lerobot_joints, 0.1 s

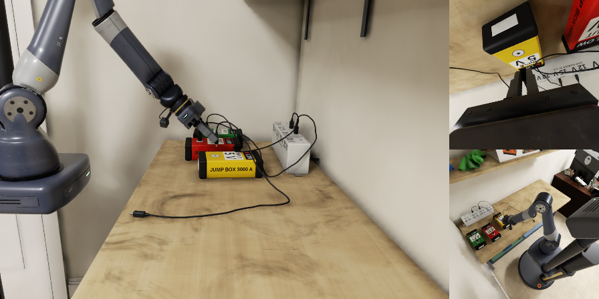R joints -26 32 109 -98 21 119, 541 152 955, 72 -4 -69, 4 100 -1, 12. Torso joints 511. Base. Camera 560 -882 1223, 2 96 -28, 100 -1 2
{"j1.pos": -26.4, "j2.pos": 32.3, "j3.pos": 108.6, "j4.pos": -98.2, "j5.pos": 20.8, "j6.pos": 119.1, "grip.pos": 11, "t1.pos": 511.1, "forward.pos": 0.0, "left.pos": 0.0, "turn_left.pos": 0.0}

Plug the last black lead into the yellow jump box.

{"j1.pos": -26.4, "j2.pos": 32.8, "j3.pos": 108.7, "j4.pos": -99.6, "j5.pos": 21.0, "j6.pos": 120.5, "grip.pos": 0, "t1.pos": 511.1, "forward.pos": -0.1, "left.pos": 0.2, "turn_left.pos": 0.0}
